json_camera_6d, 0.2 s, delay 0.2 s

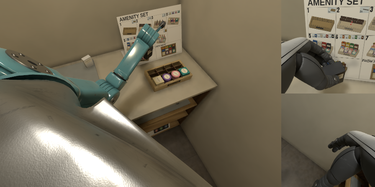R 312 555 524, 0 53 85, 93 -31 19, 96, tips 15 -12 123, 21 106 124, 4 106 125. L 41 -258 687, 44 13 89, 76 47 -44, 22, tips 15 -26 124, 24 -62 125, 6 -64 125. Base. Head 40 58. Camera 1469, 0 -53 -85
{"right": {"position": [0.312, 0.555, 0.524], "rotation": [-0.362, -0.790, 0.495, 0.932, -0.306, 0.193], "gripper": 0.096, "thumb": [0.015, -0.012, 0.123], "index": [0.021, 0.106, 0.124], "middle": [0.004, 0.106, 0.125]}, "left": {"position": [0.041, -0.258, 0.687], "rotation": [0.478, -0.871, -0.109, 0.762, 0.474, -0.442], "gripper": 0.022, "thumb": [0.015, -0.026, 0.124], "index": [0.024, -0.062, 0.125], "middle": [0.006, -0.064, 0.125]}, "base": [0.000, 0.000, 0.000], "head": [0.702, 1.016]}

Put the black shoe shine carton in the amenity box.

{"right": {"position": [0.312, 0.555, 0.523], "rotation": [-0.362, -0.790, 0.494, 0.932, -0.306, 0.193], "gripper": 0.096, "thumb": [0.015, -0.012, 0.123], "index": [0.021, 0.106, 0.124], "middle": [0.004, 0.106, 0.125]}, "left": {"position": [0.133, -0.243, 0.700], "rotation": [0.658, -0.726, -0.199, 0.538, 0.639, -0.550], "gripper": 0.007, "thumb": [0.017, -0.042, 0.120], "index": [0.023, -0.055, 0.123], "middle": [0.005, -0.056, 0.122]}, "base": [0.000, 0.000, 0.000], "head": [0.699, 1.015]}
